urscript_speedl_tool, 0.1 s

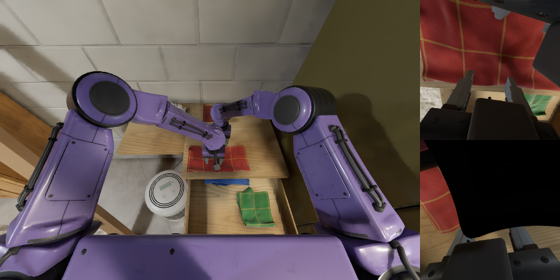R 54 620 423, 3 100 -7, -99 4 14, 56. L 19 620 319, 3 100 4, 100 -3 -7, 56. Base. Head 0 54. Camera 1529, 0 81 58, 100 0 0

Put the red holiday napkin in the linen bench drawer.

speedl(in_tool([0.013, 0.040, 0.020, -0.04, 0.01, -0.38]), a=5) # right
rq_move(99) # right
speedl(in_tool([-0.029, 0.045, 0.024, 0.08, 0.03, -0.25]), a=5) # left
rq_move(97) # left
set_base([0.000, 0.000, 0.00])
set_head([0.00, 0.00])
